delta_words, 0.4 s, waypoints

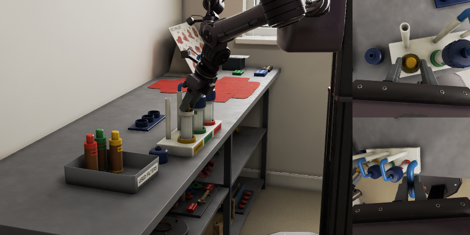R 109 330 1984, -15 91 -38, 32 41 85, 11. L 32 427 1656, -40 86 30, 59 0 81, 37. Base. Camera 582, 0 27 96, 100 1 0

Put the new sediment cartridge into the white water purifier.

R right 0 tipaway 0 close 11 L left 1 up 2 ccw 1 open 5 B500500499
